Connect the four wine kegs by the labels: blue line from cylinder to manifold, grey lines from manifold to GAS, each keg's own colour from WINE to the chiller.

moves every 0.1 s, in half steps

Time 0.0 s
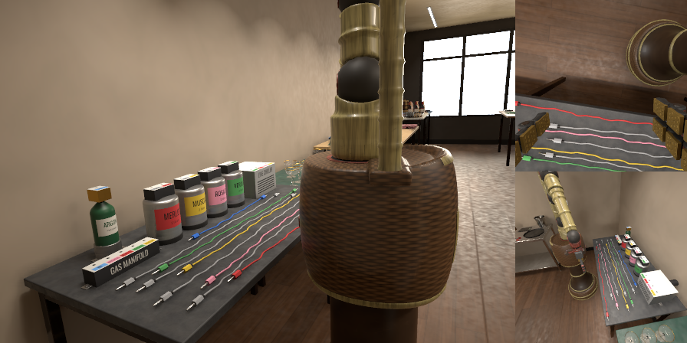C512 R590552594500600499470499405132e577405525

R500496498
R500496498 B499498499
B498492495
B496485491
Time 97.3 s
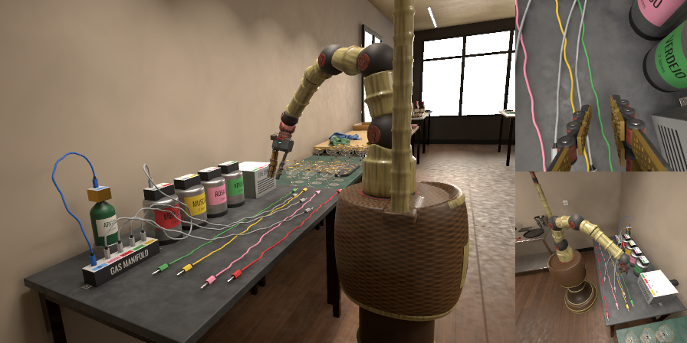C512 R516591645472594483423489563028e572470574

R590540596524486468500
R589544591524486470500
R575554579521486471500
R558562561519488473500
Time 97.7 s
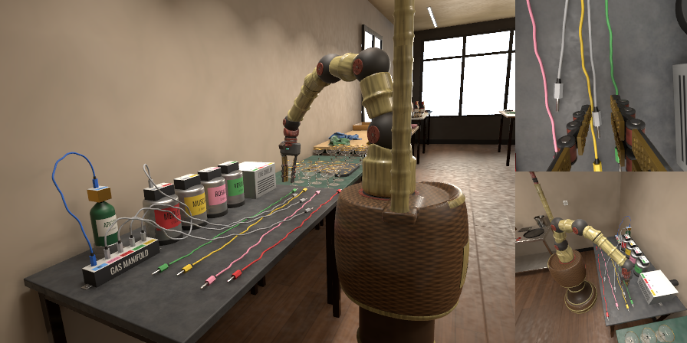C512 R533603663493600495416497554028e571477582

R536560537513492482500
R519550518510496492500
R511536506
R504522503
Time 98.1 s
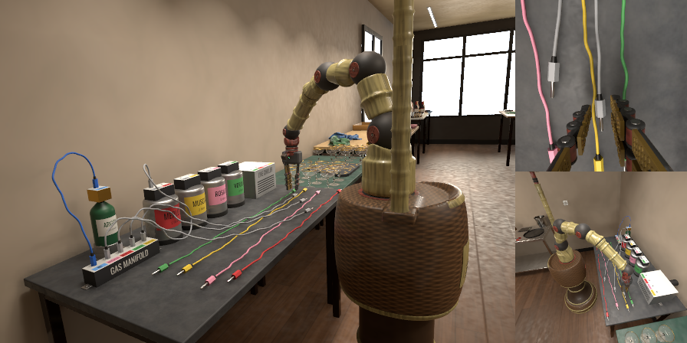C512 R537613667499600500414500551028e570483586

R502510500502500498500
hold
hold
hold
hold
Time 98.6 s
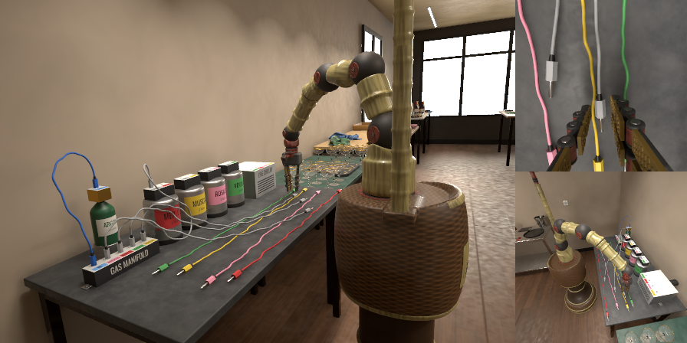C512 R537614667500600500414500551028e569484586

hold
R499496496
hold
R499496496
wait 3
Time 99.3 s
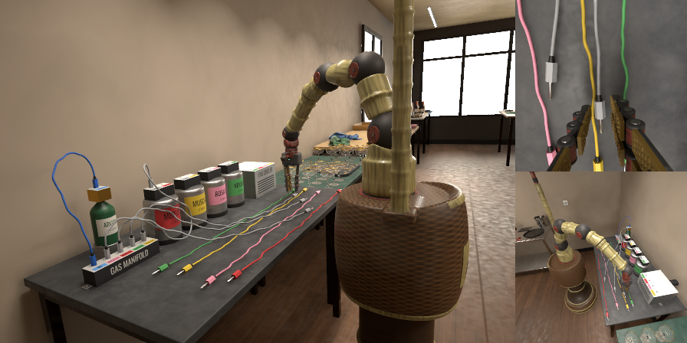C512 R537614667500600500414500551028e569484586

R503512494500496500500
R503528492500494500500
R503530494500496500500
R502518498
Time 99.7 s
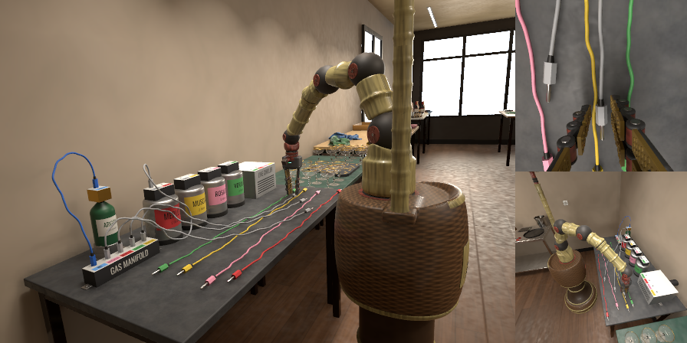C512 R537619666500600500413500549028e569487588

R507506495
R512500490
R514496488
R514496490498500498500
